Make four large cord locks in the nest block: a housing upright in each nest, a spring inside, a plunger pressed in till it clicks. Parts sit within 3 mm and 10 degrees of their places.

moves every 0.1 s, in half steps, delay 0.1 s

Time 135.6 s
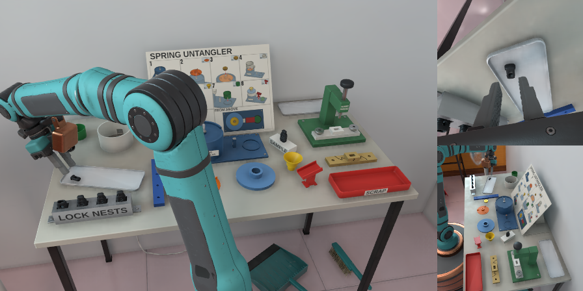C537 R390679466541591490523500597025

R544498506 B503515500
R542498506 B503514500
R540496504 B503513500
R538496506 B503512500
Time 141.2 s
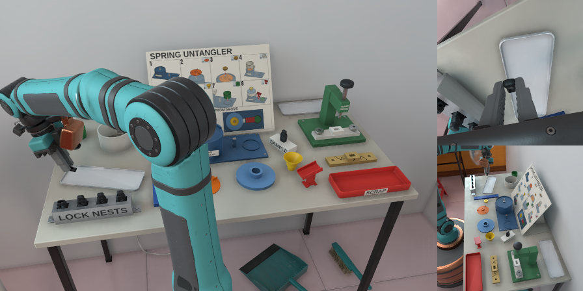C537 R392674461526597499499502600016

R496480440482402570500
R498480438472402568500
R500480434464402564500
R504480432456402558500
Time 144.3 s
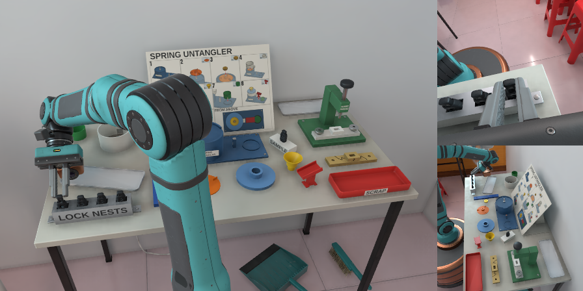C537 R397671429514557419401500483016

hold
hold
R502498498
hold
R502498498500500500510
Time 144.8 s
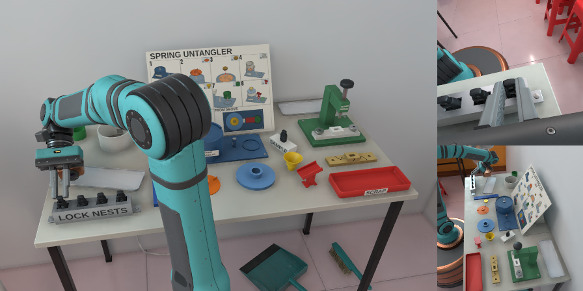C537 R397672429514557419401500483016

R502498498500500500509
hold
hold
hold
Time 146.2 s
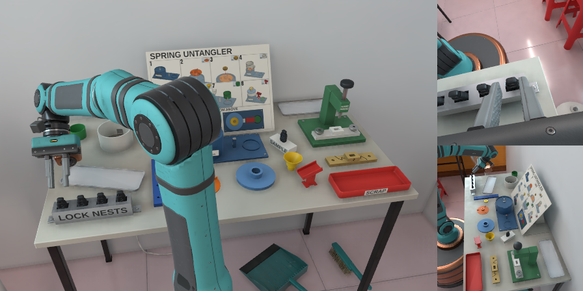C537 R397666432512571431401500483025

R504500486594500518500
R504506486586500518500
R504508488576500516500
R504510488560500512500
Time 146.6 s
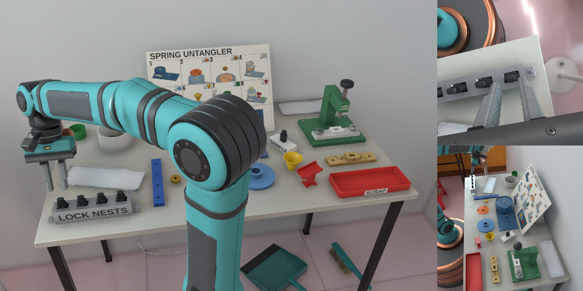C537 R397666430506595471402501483025

R502508490544500510500
R502506492528500506500
hold
hold
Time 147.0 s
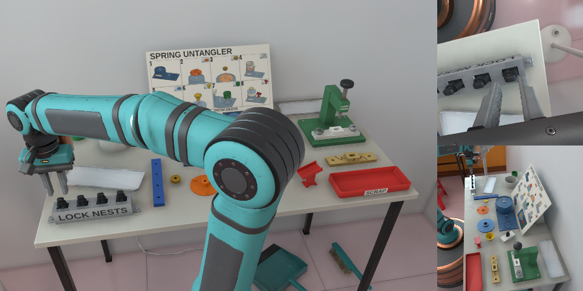C537 R397668429500600498402500483025

hold
hold
R502504498500500500475
R502512498
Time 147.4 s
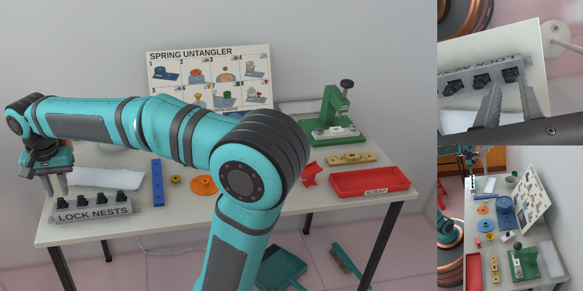C537 R397668429500600500402500483023

R502518498
R502520498
R502522498
R502524498
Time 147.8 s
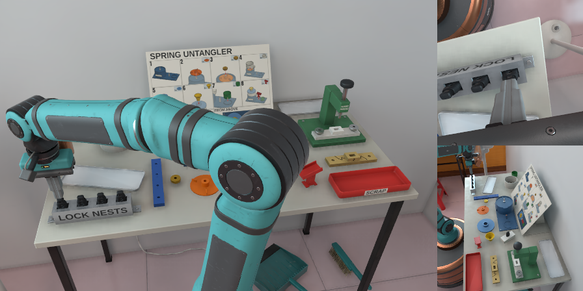C537 R397670429500600500402500483000

R502526498
R502528498
R502530498
hold
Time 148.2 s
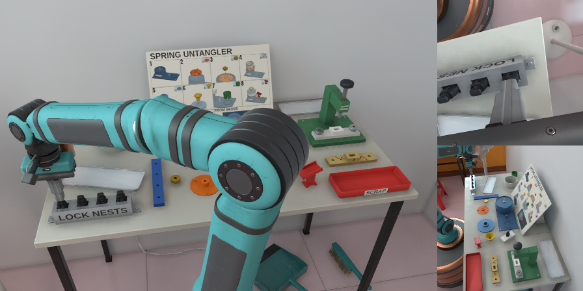C537 R398672429500600500402500483000

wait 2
R500510500
R502492500
R510480502
R524472502
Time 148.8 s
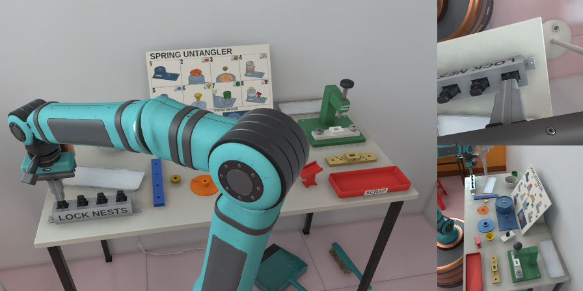C537 R398672429500600500402500483000

R548472506
R566482508
R568496510
R556506508
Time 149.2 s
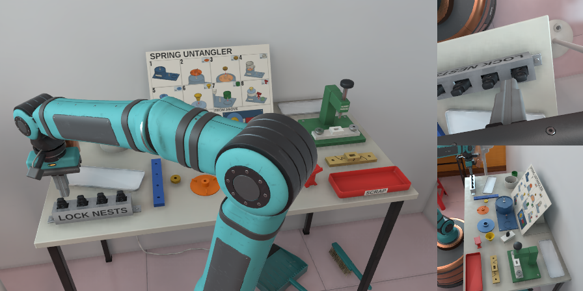C537 R403669429500600500402500483000

R536512504
R518516502
R508520500
R504524500
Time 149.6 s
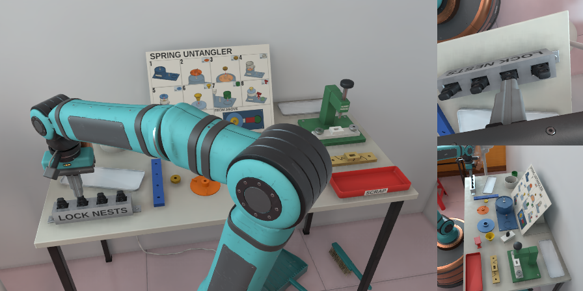C537 R410671431500600500401500483000

R502526498
R502530498
hold
hold
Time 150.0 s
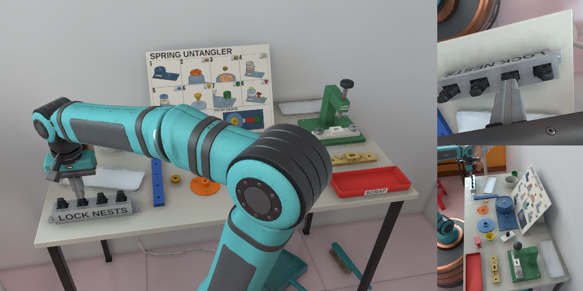C537 R410672431500600500402500483000

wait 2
R500510498
R502492498
R512480500
R524472502
R548472506
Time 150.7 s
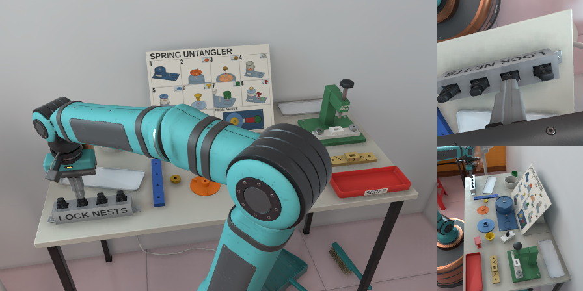C537 R410672431500600500402500483000

R564482508
R566496510
R556506508
R536512506
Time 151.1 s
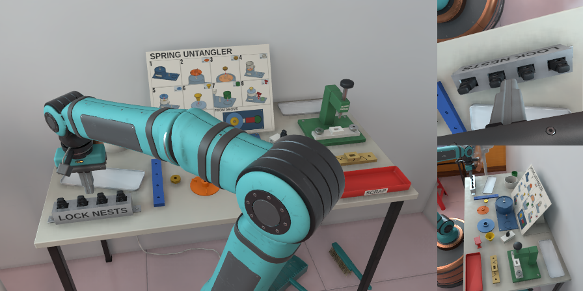C537 R419669432500600500401500483000

R518516502
R508520500
R504524498
R502528498
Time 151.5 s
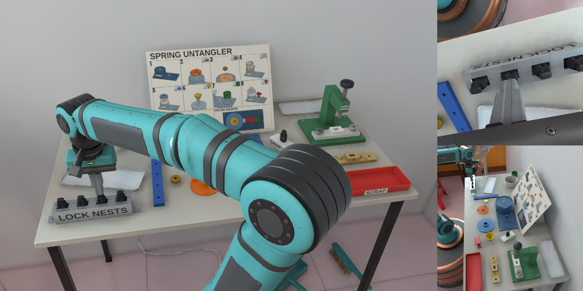C537 R422671433500600500402500483000

R502530498
hold
R502530498
hold
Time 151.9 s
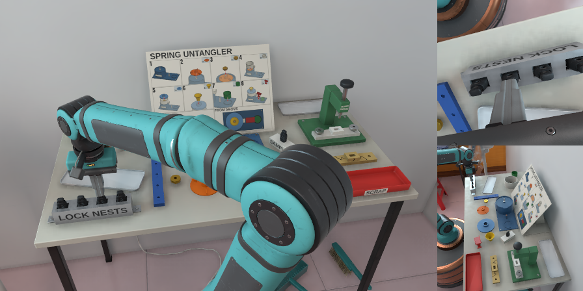C537 R422672433499600501402500483000

hold
R500510498
R502492498
R512482500
R524474502
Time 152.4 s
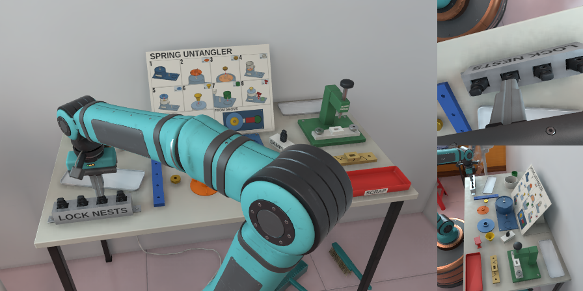C537 R422672433500600500402500483000

R546472506
R564482510
R566496510
R556506508
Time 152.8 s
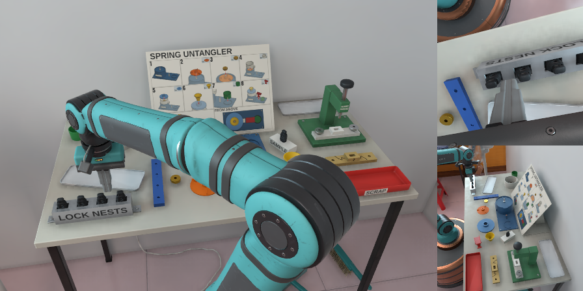C537 R430669434500600500402500483000

R536512504
R518516502
R508520500
R502524498
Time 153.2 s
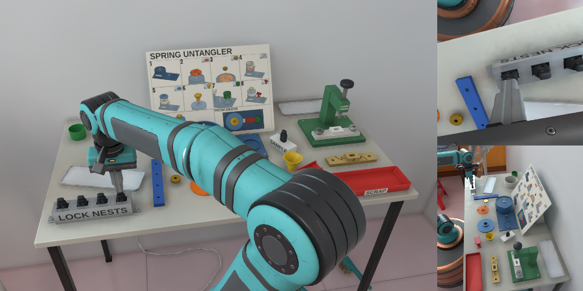C537 R434671435500600500402500483000

R502526498
R500528498
R502530498
hold
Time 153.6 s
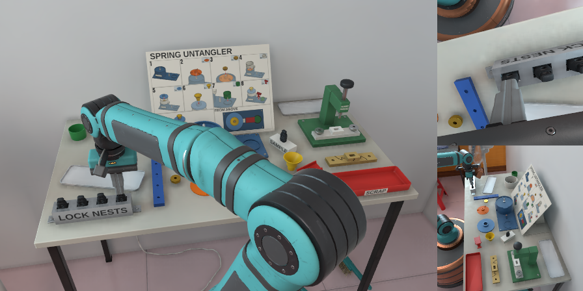C537 R434672435500600501402500483000

hold
hold
R500510500
R500490500
R500474500
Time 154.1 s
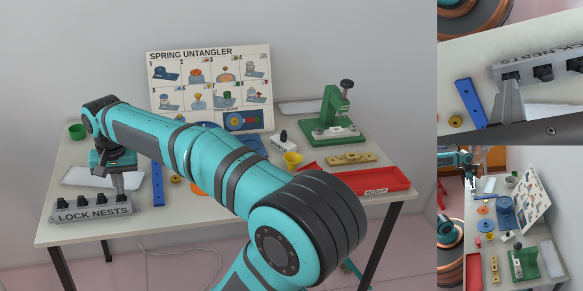C537 R435672435500600501402500483000

R500462498
R500462498
hold
hold
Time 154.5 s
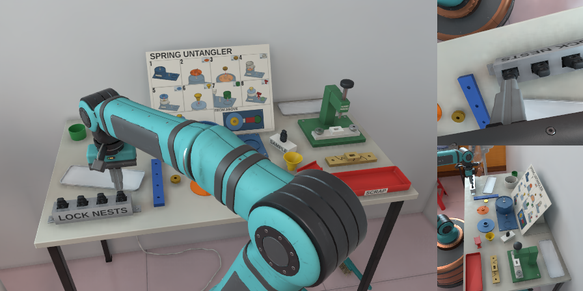C537 R434668435500600500402500483000

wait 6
R500498498
hold
hold
R500478498500500500540
R500458498500500500540
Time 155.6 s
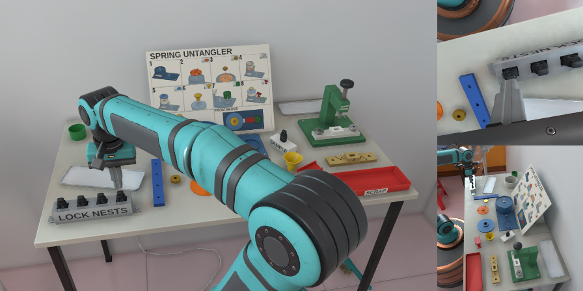C537 R434667435500600500402500483000

R500428498500500500540
R500408498500500500540
R500396500500500500534
R500396498
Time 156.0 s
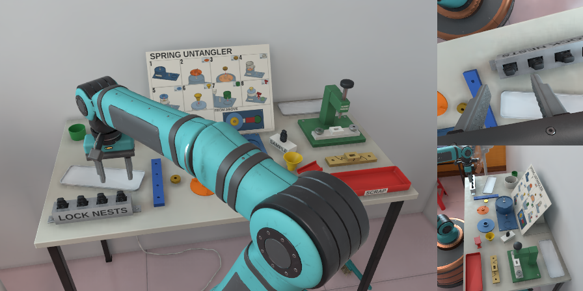C537 R434657435500600500402500483077

R502412498
R502430498
R502456498
hold
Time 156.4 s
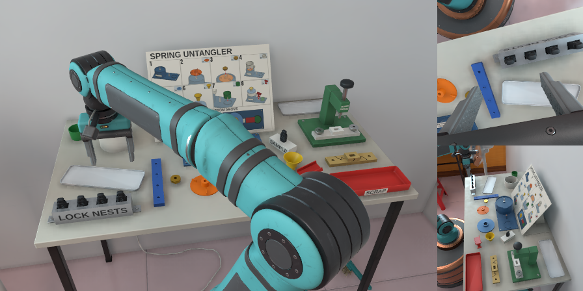C537 R434645435500600500402500483080

R500490498
hold
hold
hold
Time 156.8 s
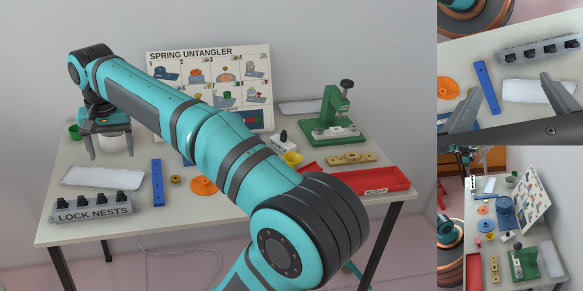C537 R434642435500600500402500483080

hold
hold
hold
hold
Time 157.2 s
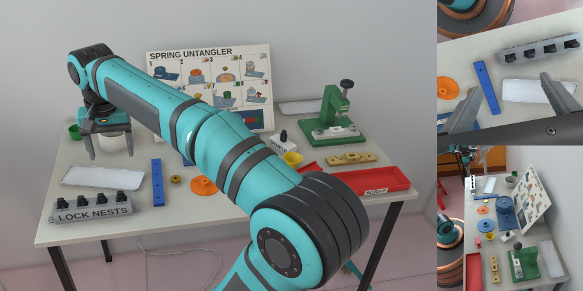C537 R434642435500600500402500483080

hold
hold
hold
hold
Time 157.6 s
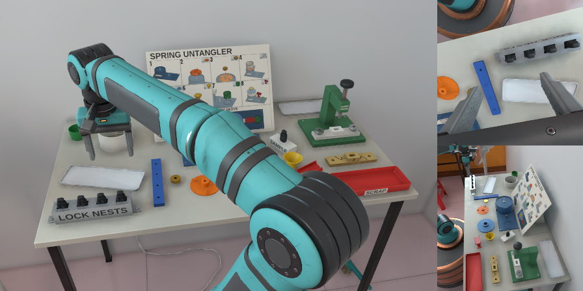C537 R434642435500600500402500483080

done
